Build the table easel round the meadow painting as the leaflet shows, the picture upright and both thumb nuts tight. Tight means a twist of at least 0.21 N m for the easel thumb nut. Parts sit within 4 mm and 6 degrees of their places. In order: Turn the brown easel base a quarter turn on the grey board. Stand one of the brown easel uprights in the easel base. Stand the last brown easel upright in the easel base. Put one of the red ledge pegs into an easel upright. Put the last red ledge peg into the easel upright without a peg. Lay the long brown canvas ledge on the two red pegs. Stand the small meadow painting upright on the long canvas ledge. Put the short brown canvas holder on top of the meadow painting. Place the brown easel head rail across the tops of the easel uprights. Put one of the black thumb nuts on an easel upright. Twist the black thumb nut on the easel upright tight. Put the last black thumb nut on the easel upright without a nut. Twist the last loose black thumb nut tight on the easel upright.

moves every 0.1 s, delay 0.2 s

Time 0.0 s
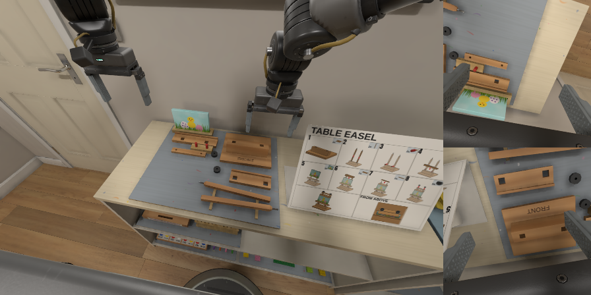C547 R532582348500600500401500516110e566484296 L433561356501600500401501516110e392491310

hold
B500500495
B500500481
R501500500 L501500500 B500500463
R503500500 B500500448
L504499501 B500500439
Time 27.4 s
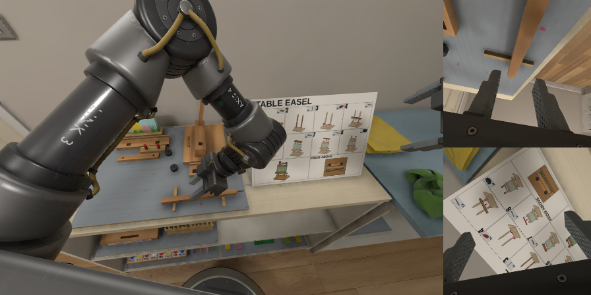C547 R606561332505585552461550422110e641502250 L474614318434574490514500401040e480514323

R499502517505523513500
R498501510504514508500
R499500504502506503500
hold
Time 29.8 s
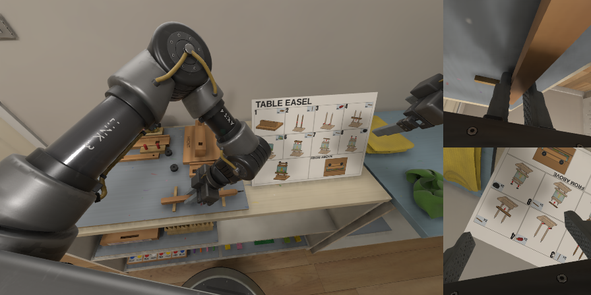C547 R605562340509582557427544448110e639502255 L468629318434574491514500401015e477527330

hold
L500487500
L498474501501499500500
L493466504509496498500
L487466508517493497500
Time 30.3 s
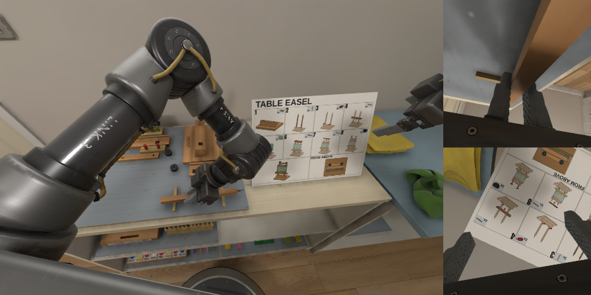C547 R605562340509582557427544448110e639502255 L468624318434575491515501401015e476523329

L484465516522490495500e474459493
L485464522525488493500e478451484
L490464528526487492500e479452481
L494465531526487491500e478461483
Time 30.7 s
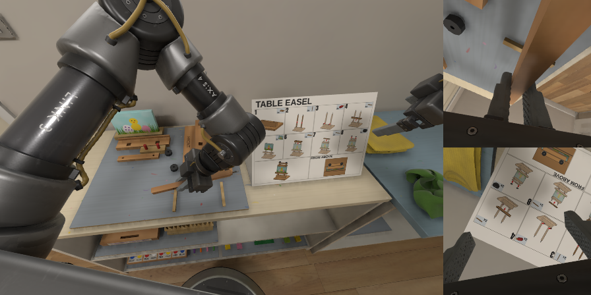C547 R605562340509582557427544448110e639502255 L463609324440580505528527408015e466506326

L498466535526486490500e476469486
L501469538525486489500e478475488
L504472540525487488500e482480490
L507474540525487487500e485485492
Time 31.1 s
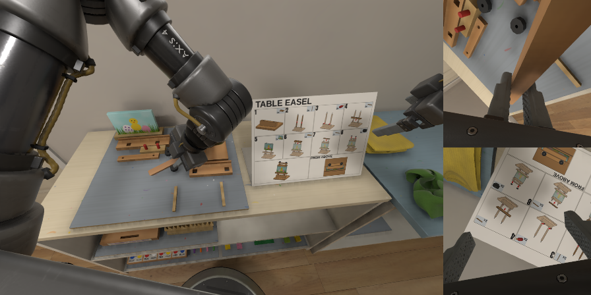C547 R605562340509582557427544448110e639502255 L462594340450583525553553434015e457492320

L511478539524487486500e488490495
L513482539523487484500e491494498
L515487538522488483500e495498500
L518492536522488482500
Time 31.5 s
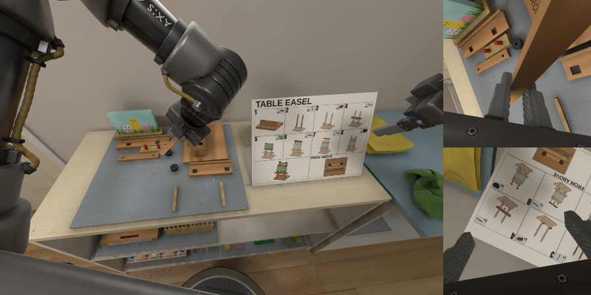C547 R605562340509582557427544448110e639502256 L465587354458581542572557461015e452488318

L520498531522488481500
L522504526521488481500
L522511520520489480500
L522516515518491480500
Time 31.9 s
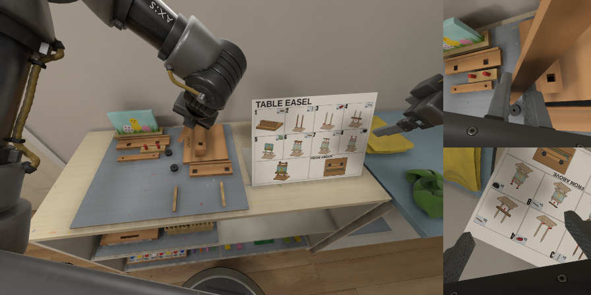C547 R605562340509582557427544448110e639502256 L473585367470575559590543491015e453491320

L519518508515493483500
L515517503511495486500
L509511500506497492500
hold
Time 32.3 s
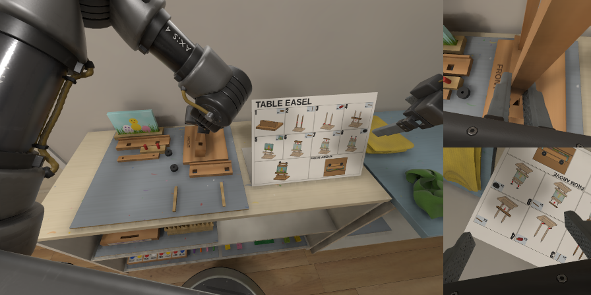C547 R605562340509582557427544448110e639502255 L481592371480567572598520509015e459498324

hold
L500500499500500500500
hold
hold
L499501500
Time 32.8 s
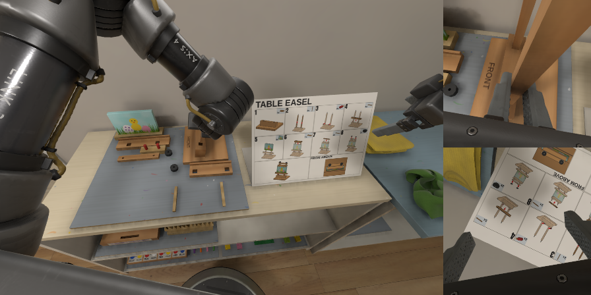C547 R605562340509582557427544448110e639502255 L482593371480566573598517510015e460499324

L498503499
L496505499501500500500
L497505499
L498505499
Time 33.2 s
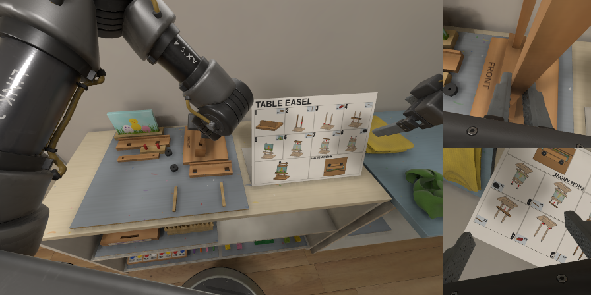C547 R605562340509582557427544448110e639502256 L481594371481566573598517510015e460500325

L498505499
L498506499
L498506500
L499507499
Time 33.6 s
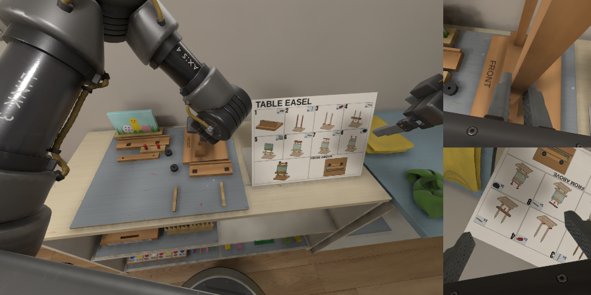C547 R605562340509582557427544448110e639502256 L480596371480565573598518511015e461501325

L499506500
L499506499
L499506499
L499506499
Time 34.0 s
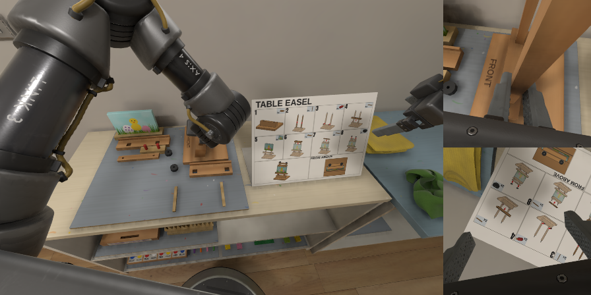C547 R605562340509582557427544448110e639502255 L480599371480565573598518511015e462503326

L499506499
L499506499
L499506499
L499506499
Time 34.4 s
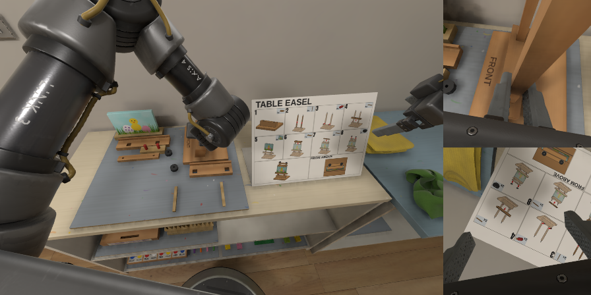C547 R605562340509582557427544448110e639502255 L479601370480565573598518511015e462505327

L499506499e501502501
L499507499e502503501
L499507499e502504501
L499508499
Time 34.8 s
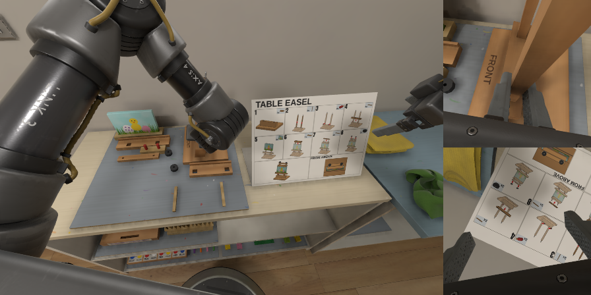C547 R605562340509582557427544448110e639502256 L479603371480565573598518511015e463507328

L499508499
L499508499
L499506499
L500500500
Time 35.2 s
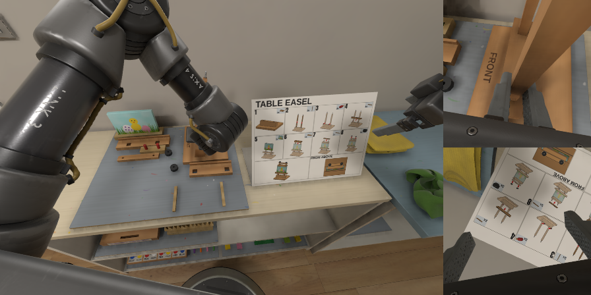C547 R605562340509582557427544448110e639502256 L478605371480565573598518511015e464508329

hold
hold
hold
hold
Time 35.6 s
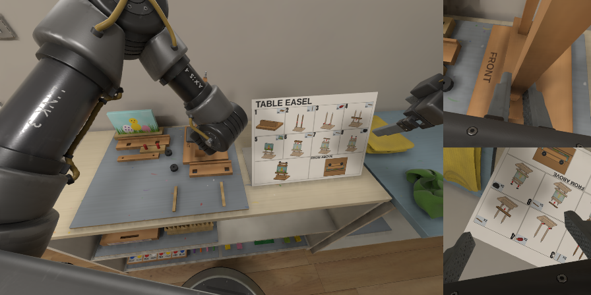C547 R605562340509582557427544448110e639502255 L478605371480565573598517511015e463508328

hold
L500500499500500500515
hold
hold
hold
